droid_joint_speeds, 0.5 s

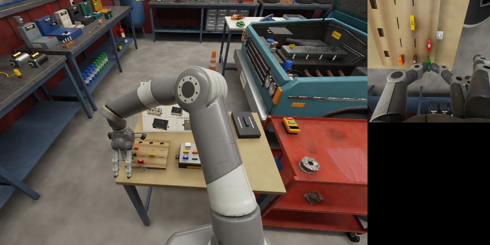R joints -1 44 42 94 -51 65 -128, 558 303 86, -2 1 -100, -96 26 2, 2, tips 0 -13 175, 30 110 169, 0 13 177, -30 109 170. Torso joints 768. Camera 21 141 791, 70 -14 -70, -20 -98 0

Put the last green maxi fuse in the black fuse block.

[0.48, -0.34, 0.12, 0.41, 0.18, -0.11, -0.26, 1.00, 0.000, 0.000, 0.000, 0.000, -0.013, 0.008, 0.000, 0.000, 0.000, 0.000, -0.013, 0.007, 0.000]
